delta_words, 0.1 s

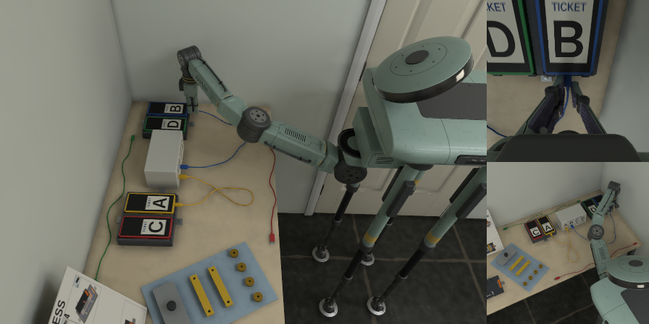R -149 1084 1214, 1 100 0, -1 0 100, 11. Base. Camera 1983, 4 76 65, 100 -5 0

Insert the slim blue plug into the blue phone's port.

R left 1 tipaway 0 open 13 B500500500
